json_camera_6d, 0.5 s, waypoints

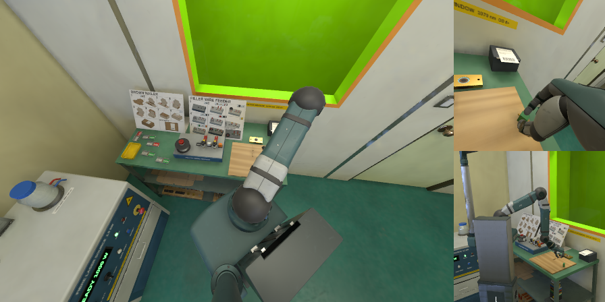R 307 37 999, -17 32 93, 83 -46 31, 4, tips 16 33 123, 16 60 124, 6 43 73. Base. Head -35 56. Camera 1797, 0 -56 -83
{"arm": {"position": [0.307, 0.037, 0.999], "rotation": [-0.533, -0.825, 0.186, 0.828, -0.464, 0.313], "gripper": 0.004, "thumb": [0.016, 0.033, 0.123], "index": [0.016, 0.060, 0.124], "middle": [0.006, 0.043, 0.073]}, "base": [0.000, 0.000, 0.000], "head": [-0.609, 0.976]}

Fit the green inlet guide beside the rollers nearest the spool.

{"arm": {"position": [0.322, 0.030, 1.007], "rotation": [-0.459, -0.875, 0.152, 0.871, -0.409, 0.272], "gripper": 0.015, "thumb": [0.015, 0.026, 0.125], "index": [0.015, 0.068, 0.126], "middle": [0.006, 0.043, 0.074]}, "base": [0.000, 0.000, 0.000], "head": [-0.609, 0.976]}
